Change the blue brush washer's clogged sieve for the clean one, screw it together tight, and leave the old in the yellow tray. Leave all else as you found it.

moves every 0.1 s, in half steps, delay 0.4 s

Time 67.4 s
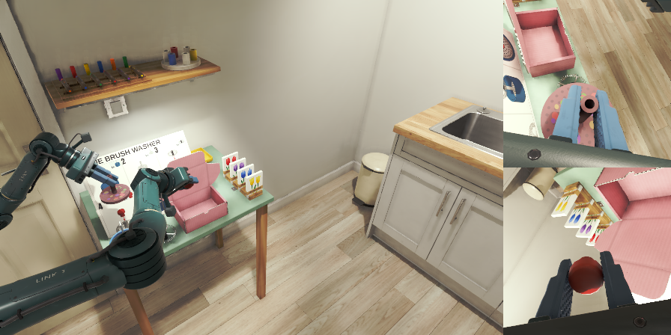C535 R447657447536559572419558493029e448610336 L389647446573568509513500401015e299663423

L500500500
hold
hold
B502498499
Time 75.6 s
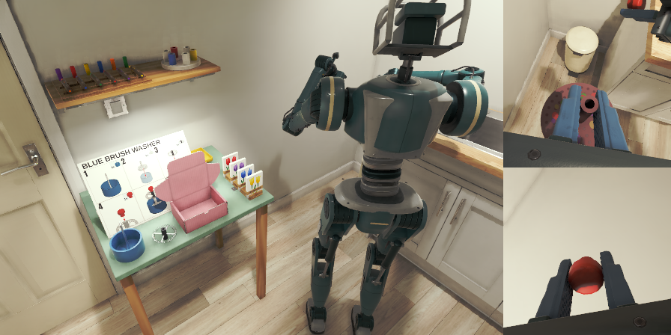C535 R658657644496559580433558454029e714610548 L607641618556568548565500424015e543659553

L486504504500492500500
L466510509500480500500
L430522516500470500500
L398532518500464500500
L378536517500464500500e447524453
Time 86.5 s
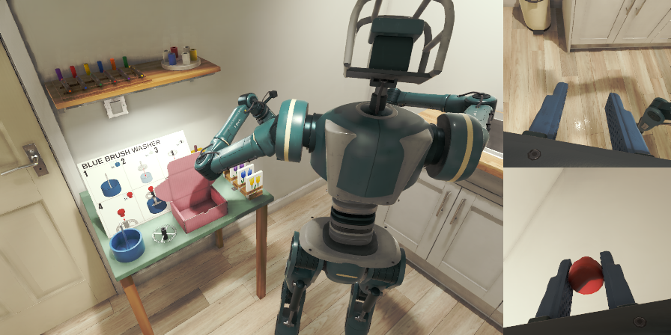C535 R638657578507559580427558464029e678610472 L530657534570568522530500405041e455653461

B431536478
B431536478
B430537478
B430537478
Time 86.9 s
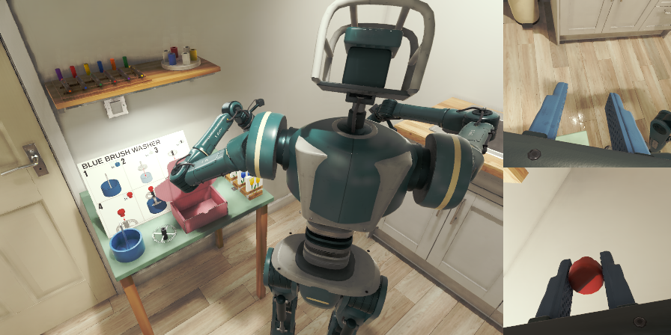C535 R626657551512559580425558468029e659610442 L516657513571568518524500403041e436653445

B430536478
B431536478
B432535478
B434535478
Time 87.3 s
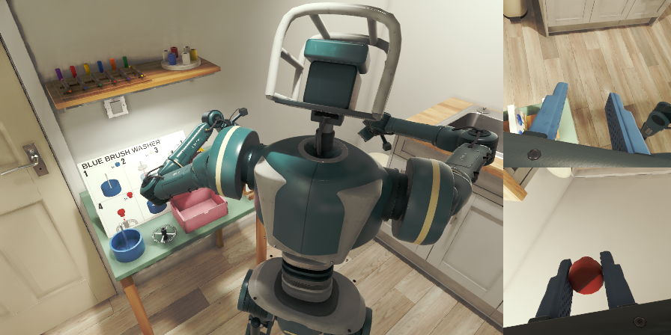C535 R613657523517559579423558473029e638610412 L500657493572568513518500402041e416653430

B436533479
B437533480
B440531481
B441530482
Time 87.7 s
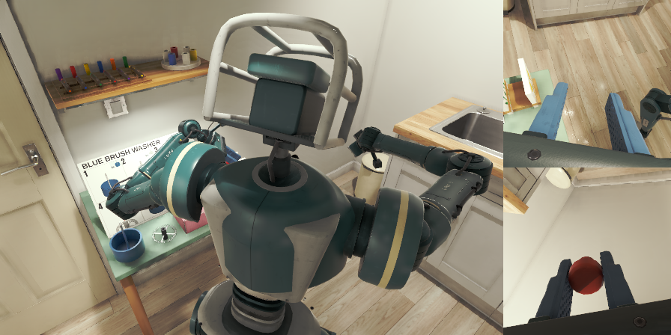C535 R597657497522559578422558478029e616610385 L483657473573568509512500401041e396653416

B445528483
B447528483
B450526484
B453524485
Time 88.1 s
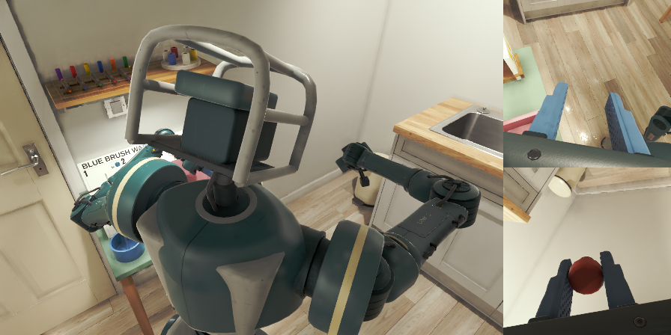C535 R582657474527559576421558482029e595610361 L467657457574568505506500400041e376653405

B457522487
B461520487
B465518489
B469516490
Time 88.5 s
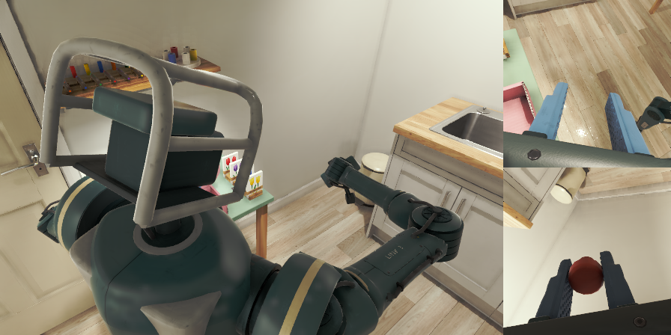C535 R568657455530559575420558486029e576610343 L452657444574568501501500400041e360653396

B473514492
B477511493
B481509494
B486507495
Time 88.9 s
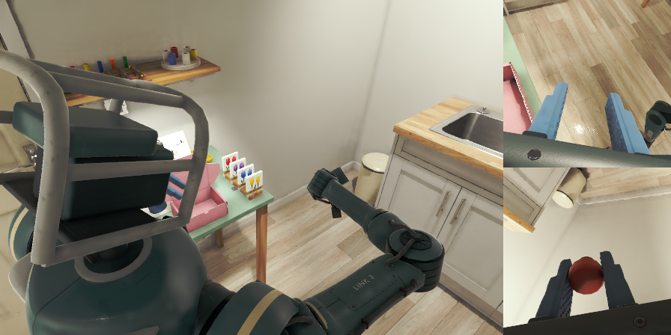C535 R558657442533559574419558489029e563610330 L441657435574568499498500400041e348653391

B491505497
B495502499
B498502500
B498504500
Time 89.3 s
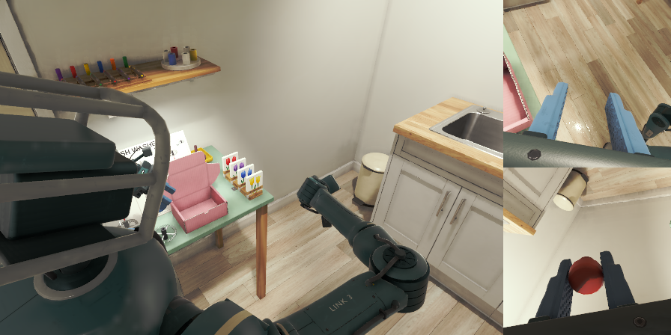C535 R551657435534559573419558491029e555610323 L435657430574568497496500400041e342653388

B496507500
B493511500
B491516500
B489520501
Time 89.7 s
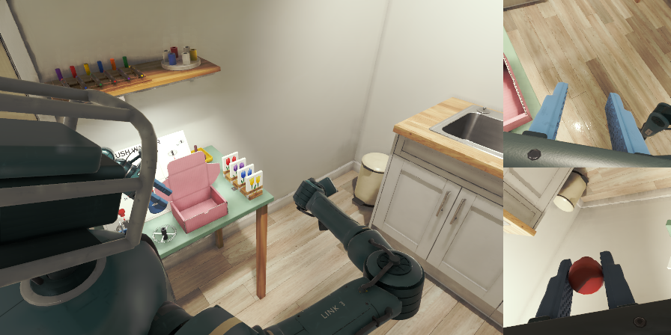C535 R550657433534559573419558491029e553610323 L433657429574568497495500400041e340653388

B487523501
B486525501
B484528500
B483531501
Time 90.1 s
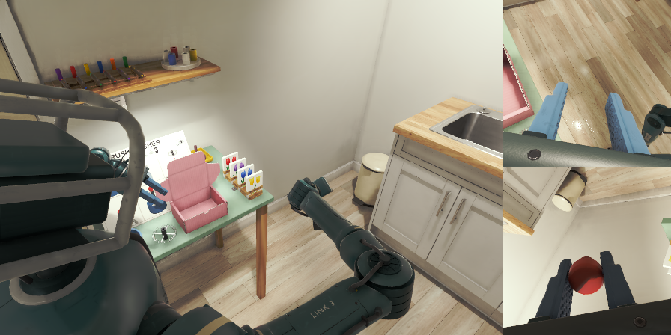C535 R544657434534559573419558491029e546610323 L428657429574568497495500400041e333653388

B481534501
B480536501
B479537501
B478539501
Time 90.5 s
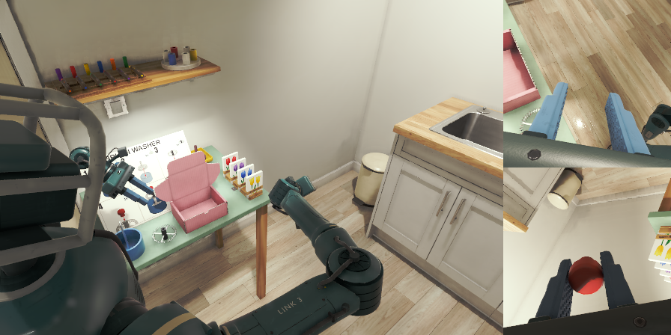C535 R531657436534559573419558491029e533610325 L415657431574568497496500400041e320653389

B477540501
B477541501
B477540502
B477540502
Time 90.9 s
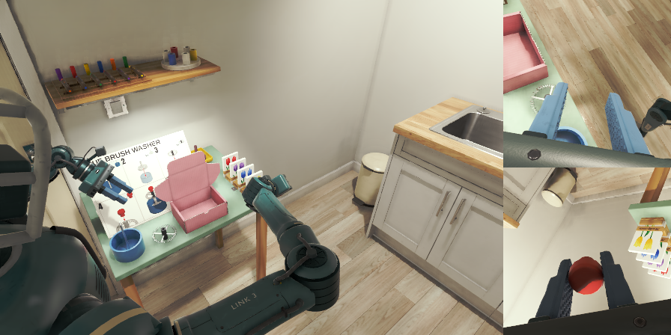C535 R514657438534559573419558490029e516610327 L397657432574568497496500400041e302653391

B478540501
B478539501
B479537501
B480536501
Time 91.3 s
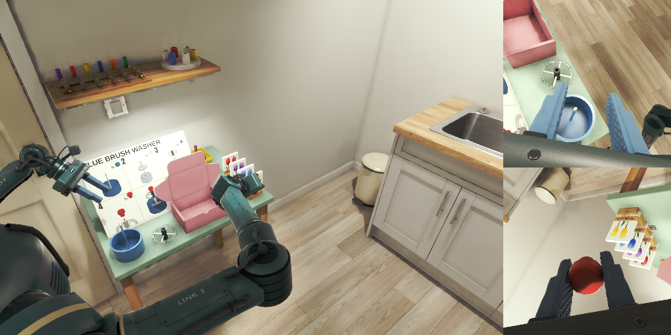C535 R494657440534559573419558490029e496610329 L377657434574568497496500400041e282653392

B481534501
B482531501
B484529501
B486526501
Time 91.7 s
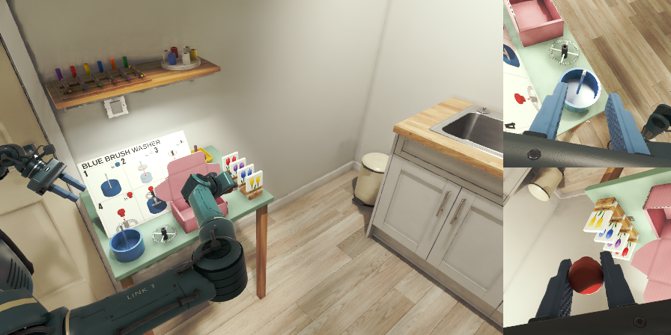C535 R475657442533559573419558490029e478610331 L359657435574568498497500400041e264653393

B487523501
B489519501
B491516500
B493512500
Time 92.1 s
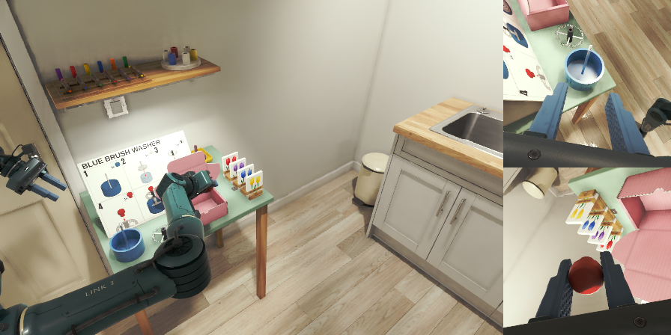C535 R460657443533559573419558490029e464610332 L344657437574568498497500400041e250653394

B495508500
B498504500
hold
hold
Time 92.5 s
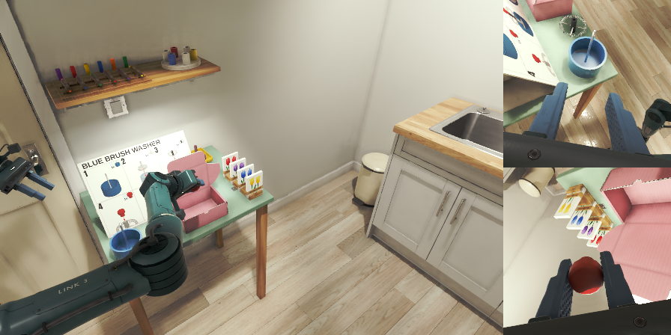C535 R451657444533559573419558489029e456610333 L335657437574568498497500400041e242653395

hold
hold
B501501499
B508506492
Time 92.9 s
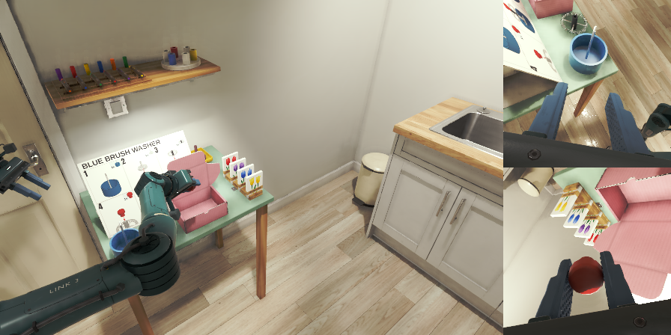C535 R449657444533559573419558489029e455610333 L333657438574568498497500400041e241653395

B518513482
B526518475
B526518476
B517512485
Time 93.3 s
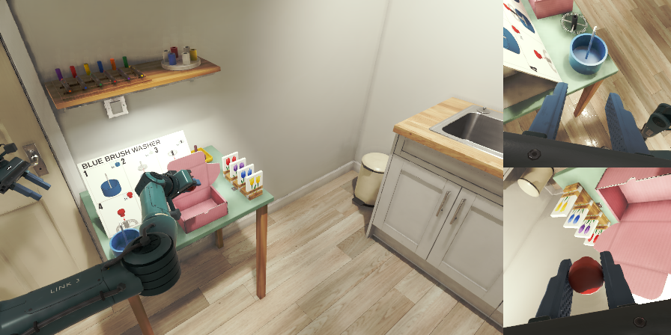C535 R450657444533559573419558490029e455610334 L333657438574568498497500400041e241653397

hold
hold
hold
hold
